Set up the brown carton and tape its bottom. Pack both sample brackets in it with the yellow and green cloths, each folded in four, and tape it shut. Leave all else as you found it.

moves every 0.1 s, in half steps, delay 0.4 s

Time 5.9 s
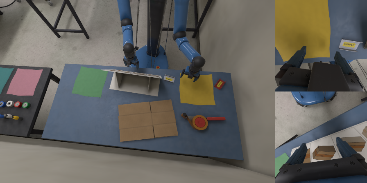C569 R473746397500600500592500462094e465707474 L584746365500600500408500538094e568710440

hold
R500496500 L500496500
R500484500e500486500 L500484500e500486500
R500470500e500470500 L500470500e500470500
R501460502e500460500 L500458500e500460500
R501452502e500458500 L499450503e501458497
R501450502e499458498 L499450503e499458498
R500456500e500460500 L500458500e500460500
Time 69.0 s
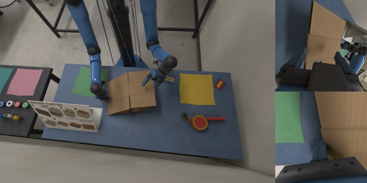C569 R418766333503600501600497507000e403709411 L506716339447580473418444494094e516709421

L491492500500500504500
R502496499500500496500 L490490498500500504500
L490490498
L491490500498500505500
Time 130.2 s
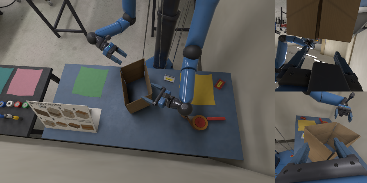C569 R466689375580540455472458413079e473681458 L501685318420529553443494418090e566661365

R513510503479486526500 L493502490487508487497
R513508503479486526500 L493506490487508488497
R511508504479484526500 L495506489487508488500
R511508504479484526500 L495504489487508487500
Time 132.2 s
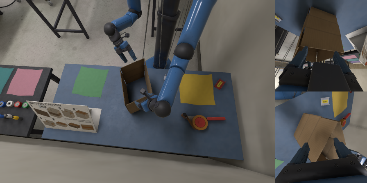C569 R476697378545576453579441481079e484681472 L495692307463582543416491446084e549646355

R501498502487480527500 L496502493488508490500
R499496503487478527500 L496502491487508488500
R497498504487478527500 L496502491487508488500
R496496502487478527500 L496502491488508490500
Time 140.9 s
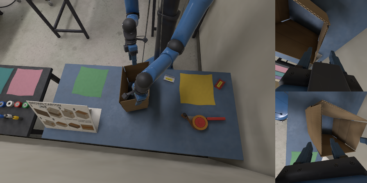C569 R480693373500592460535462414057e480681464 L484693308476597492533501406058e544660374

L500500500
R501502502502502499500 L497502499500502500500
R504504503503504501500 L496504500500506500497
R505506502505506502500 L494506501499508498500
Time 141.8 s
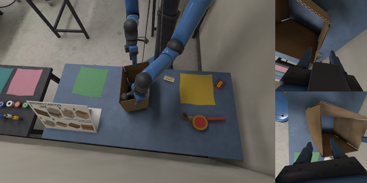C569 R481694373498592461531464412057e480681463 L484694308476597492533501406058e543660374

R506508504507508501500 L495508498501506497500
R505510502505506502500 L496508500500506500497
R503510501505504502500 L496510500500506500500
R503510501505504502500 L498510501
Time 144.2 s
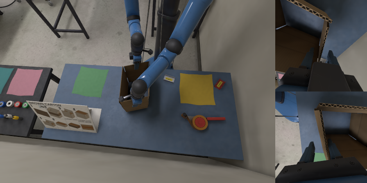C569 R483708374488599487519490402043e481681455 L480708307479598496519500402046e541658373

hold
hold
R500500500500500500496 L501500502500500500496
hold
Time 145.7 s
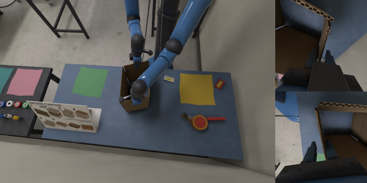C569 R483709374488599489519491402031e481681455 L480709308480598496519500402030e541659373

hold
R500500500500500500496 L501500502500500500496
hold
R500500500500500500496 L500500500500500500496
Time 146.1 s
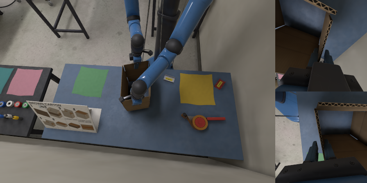C569 R483709374488599489519491402023e481681455 L480709307480598496519500402022e541658373

hold
R501500502500500500497 L500498500500500500497
hold
R500498500500500500497 L500498500500500500497
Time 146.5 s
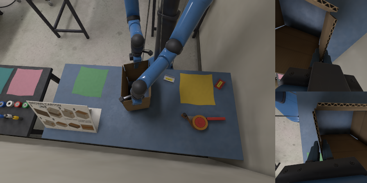C569 R483709374488599489519491402015e481681455 L480709308480598496519500402014e541659373

hold
hold
hold
hold
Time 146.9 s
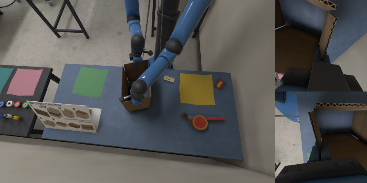C569 R483709374488599489519492402008e481681455 L480709308480598496519500402008e541658373

hold
hold
L500500504
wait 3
R502496499 L501498502
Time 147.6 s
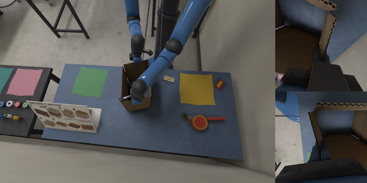C569 R483709374488599490519492402007e481681454 L480709307480598495519499402007e541658373

L501496502503500501500
R499496498 L503496501
R496494496496500500500 L505496502
R494494496 L508496503
R490496498497502499500 L509496504503502501500
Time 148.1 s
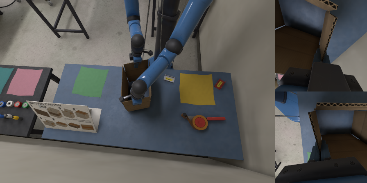C569 R483709374488599490519492402007e481681454 L480709308480598495519499402007e541659373

R489496496 L512496505
R489498496 L511498504
R491498496496502500500 L511500504503502501500
R489498496 L513500504
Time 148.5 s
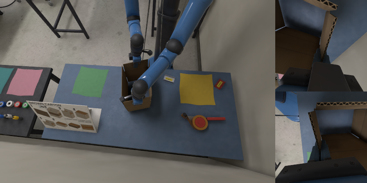C569 R483708374488599489519492402007e481681454 L481708307479598496519500402007e542659373

R489498496497502499500 L513500504502502499500
R490498498 L512500505
R490498498497502499500 L512498505502502499500
R489498496 L512498505
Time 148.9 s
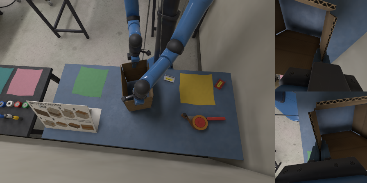C569 R480708374488599489517491402007e481681454 L483708308479598496517500402007e543660373

R489498496498502501500 L511500504501502502500
R489500496 L512500505
R489500496497502499500 L512500505502502499500
R492498497 L511500504502502499500
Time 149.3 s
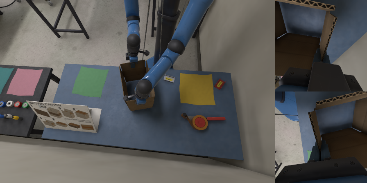C569 R477708374488599489516491402007e481681454 L486708308479598497516500401007e545661374

R489498496497502499500 L511500504
R489498496 L512498505501502502500
R489498496498502501500 L510498506
R492500497 L509500504502502499500
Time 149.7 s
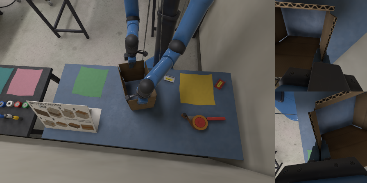C569 R475708373488599489515491401007e480680453 L489708309479598497515500401007e546663375

R491500496 L512500505502502499500
R489498496497502499500 L512500505
R489498496 L510498506500502500500
R491498496 L512498505
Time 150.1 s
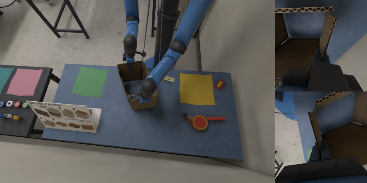C569 R472708372487599489513491401007e480680453 L491708309479598497513500401007e548664376

R491498496500502500500 L511500504
R491498496 L509500504502502499500
R491498496 L510498506
R488500495497502499500 L512498505
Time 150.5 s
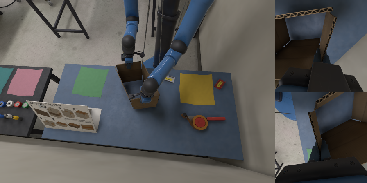C569 R470708372487599489512490401007e480680452 L494708310479598498512500401007e549665377

R488500495 L512500505500502500500
R491498496 L510500506
R491498496 L510498506
R491498496 L510498506
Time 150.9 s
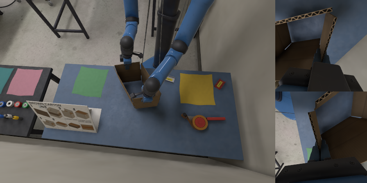C569 R468708370488599489511491401007e479680451 L496708311479598498511501401007e551666378

R491498496500502500500 L510500506500502500500
R491498496 L510500506
R491500496 L510500506
R491500496 L512500505
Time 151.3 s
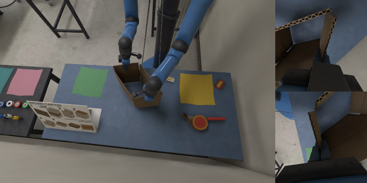C569 R465708369487599489511490401007e479680450 L498708313479598498511501401007e552667379

R491498496498502501500 L512498505500502500500
R491498496 L509498504
R491498496 L509498504
hold
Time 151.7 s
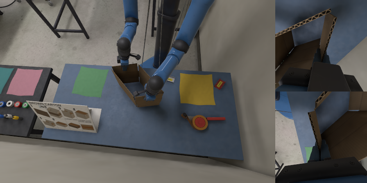C569 R464708368487599489510490401007e478680449 L500708314479598499510501400007e554668381

hold
hold
R500500504 L501500497
R501502506503500501500 L500500496497500499500
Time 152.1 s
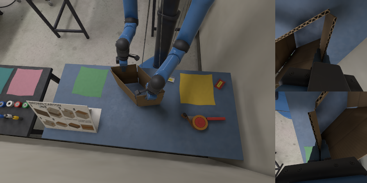C569 R462708367487598488509489401007e478680448 L502708315479598499509501400007e555669382

R502502508504500500500 L499498494
R504500509504498500500 L496498491497498499500
R506500513 L493498490497496499500
R508500512503498501500 L493500490
R507500510503496501500 L493498490497496499500
R507500510 L493498490
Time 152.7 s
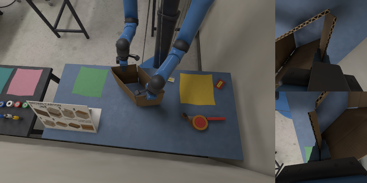C569 R462708367487599489510490401007e478680448 L501708315479598499509501400007e555669382

R508500512502498499500 L493498490497496499500
R509500509502496499500 L493498490497496499500
R509500509503496501500 L491498491497496499500
R510500511501496502500 L491498491497496499500
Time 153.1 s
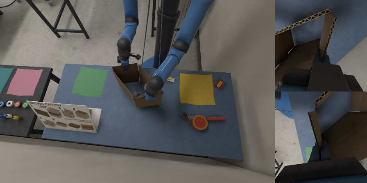C569 R464708368487599490512491401007e478680449 L499708313479598498512501401007e553668381

R509500509500496500500 L492498493497496499500
R509500509 L492498493499496498500
R509498509503496501500 L489498492499496498500
R510500506503494501500 L490500494497496499500
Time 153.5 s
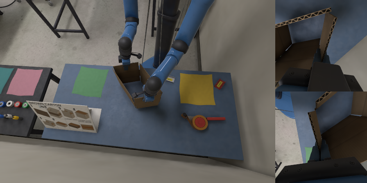C569 R466708370488599489515491401007e479680450 L498708312479598497515500401007e552667379

R510500506 L490500494497496499500
R511500508500496500500 L490498494500496500500
R510500506500496500500 L490498494500496500500
R510500506500496500500 L490500494497494499500
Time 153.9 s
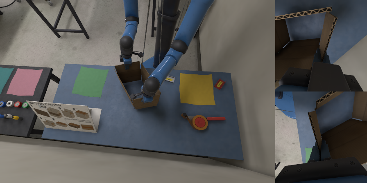C569 R468708371488599489517491402007e479680452 L496708311480598497518500402007e550666378

R510500506500494500500 L491500496497494499500
R510500506501494502500 L491500496500496500500
R509502504 L491502496500496500500
R506502504500498500500 L494502496
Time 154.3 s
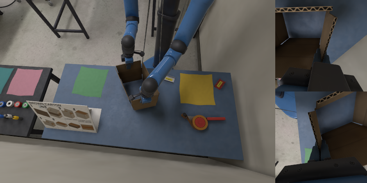C569 R470708372489599489521491403007e480680453 L493708310480598496521500402007e549665377

R504502503500498500500 L497502499
hold
hold
hold
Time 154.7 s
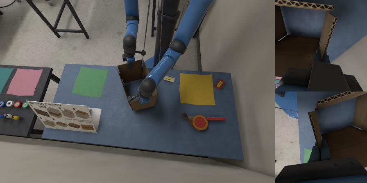C569 R473709373489599489525492403007e480681454 L491709309480598495525500403007e548664377

L499500498
R500500500
L495498498
L492498497
L490500498
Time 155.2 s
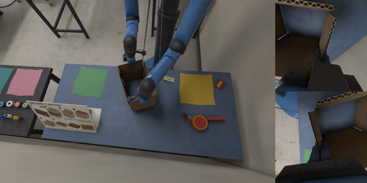C569 R473709373489599489525492404007e480681454 L490709308480598495525500403007e547664376

L490500498
L492500497
R500500500 L492500497
L495500498
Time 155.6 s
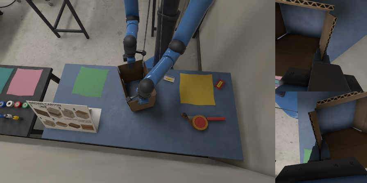C569 R473709373489599489525492404007e480681454 L489709308480598495525500403007e547663376

L496500497
hold
hold
L500500500
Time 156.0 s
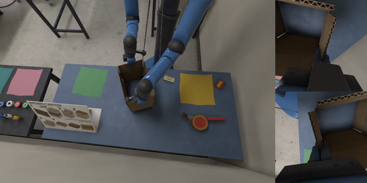C569 R473709373489599489525492404007e480681454 L487709308480598494525500403007e545662375

hold
hold
hold
R501500502500500500512
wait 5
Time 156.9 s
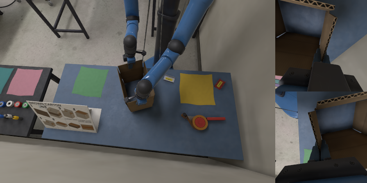C569 R473709373489599489525492404007e480681454 L487709307480598494525500403007e545662375

R500500500500500500516
R501496497
R503492496497500499513
R503490496496500497500
R503490496496500497500
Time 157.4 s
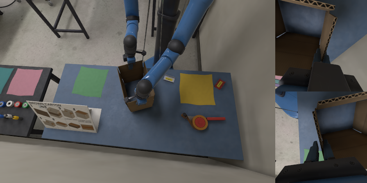C569 R473710373489599489525492404019e480681454 L487709307480598494525500403007e545662375

R502490495495500498500
R504490494495500498508
R504488496496500497500
R504488494496500497500
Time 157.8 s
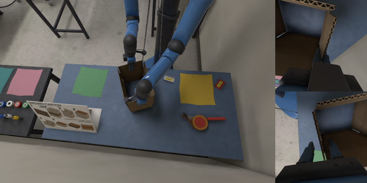C569 R474708373490599487525490404046e480681454 L487709307480598494525500403007e545662375

R502490495495500498500
R503490496495500498507
R503490496496500497500
R504488494496500496500
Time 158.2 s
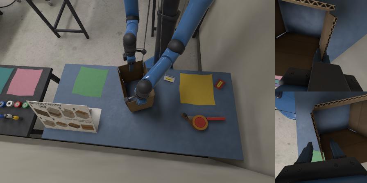C569 R474706371491598484525486404054e480681454 L487709307480598494525500403007e545662375

R504488494494500496500
R504490496495500498500
R504490494495500498504
R503490492494498496500
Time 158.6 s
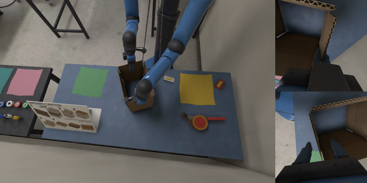C569 R475704370493598480525483405061e480681454 L487709307480598494525500403007e545662375

R503490492493498495500
R503490492493500495500
R504494491493500495500
R505496488491500496500
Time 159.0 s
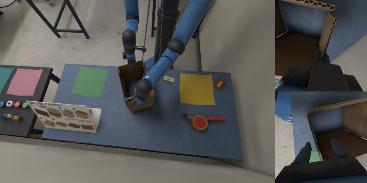C569 R476702369495597477524479405065e480681454 L487709307480598494525499403007e545662375

R503496487493500495500
R503496487496498496500
R504498489496498497500
R505500488496500497500 L500500500500498500500
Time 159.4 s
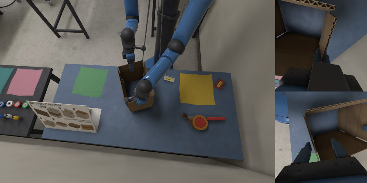C569 R476699367499596471524472407065e480681455 L487709307480598494525499403007e545662375

R505500488496500497500
R504500489
R503502487499500498500
R504502487498500496500
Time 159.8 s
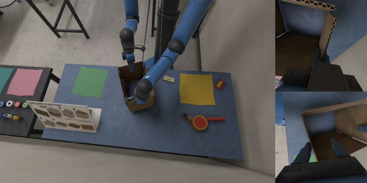C569 R477699364502594467524467409065e479681455 L487709307480598494525499403007e545662375

R503502487
R503502487497500499500
R504504487
R505504488497498499500
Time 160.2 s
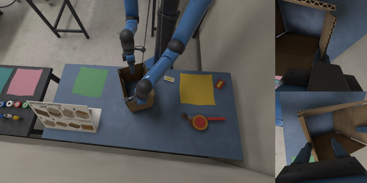C569 R478699362503594465524466409065e479680453 L487709307480598494526499403007e545662375

R505504488496498497500
R504506487
R503506487
R503506487499500498500
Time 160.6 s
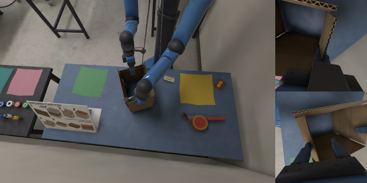C569 R478700359504593465523465409065e479680452 L487709307480598493526499403007e545662375

R503506487
R503506487496500497500
R504508489
R504508491
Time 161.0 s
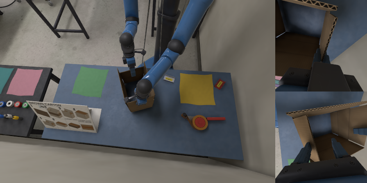C569 R479700357506593464524464410065e479680451 L487709307480598493526499403007e545662375

R504508489497500499500
R504510489
R504510491498500496500
R503510492
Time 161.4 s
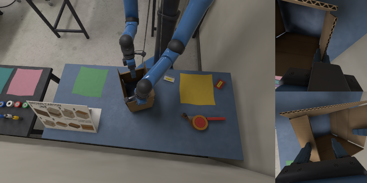C569 R479702355507593463524463410065e479680449 L487709307480598493526499403007e545662375

R503510492
R503510492
R503510492499500498500
R501512493498498496500
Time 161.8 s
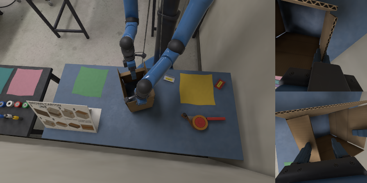C569 R480703353508592463523462411065e479680449 L487709307480598493526499403007e545662375

R501512493
R501512493501500497500
R501512493
R501512493501498497500
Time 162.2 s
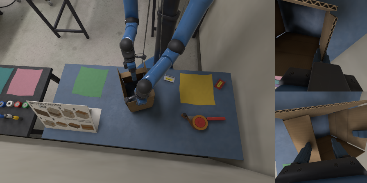C569 R480705352509592462523461411065e479680448 L487709307480598493526499403007e545662375

R500512496501498497500
R500510496501500497500
R500512496501498497500
R500512496503498496500
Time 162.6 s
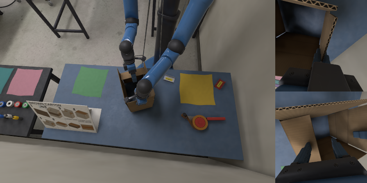C569 R481707350511592463523461411065e479679447 L487709307480598493526499403007e545662375

R500512496
R500514496502498499500
R498514496503498496500
R498512496
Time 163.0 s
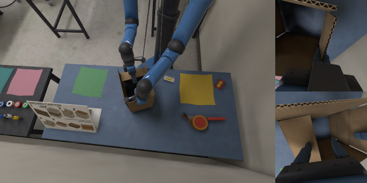C569 R481709349514592464523462411065e479679446 L487709307480598493526499403007e545662375

R498514496501498497500
R498514496503498496500
R499512498
R499514498502498499500
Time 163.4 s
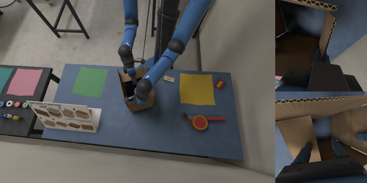C569 R481711348515593466524463410065e478679444 L487709307480598493526499403007e545662375

R499514498503498496500
R499512498
R499514498501500497500
R497514499501498497500
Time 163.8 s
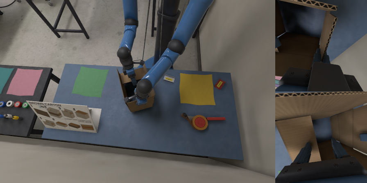C569 R481714348518593469523465409065e478679443 L487709307480598494526499403007e545662375

R497514499502498499500
R500514500502498499500
R500514500501498497500
R498514501501500497500
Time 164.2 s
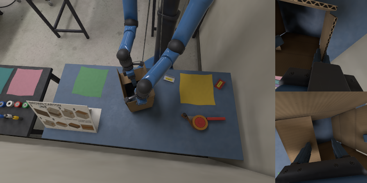C569 R481716347520593470523466409065e477678442 L487709307480598494526499403007e545662375

R498514501502500499500
R498512501502500499500
R498510501
R500508500
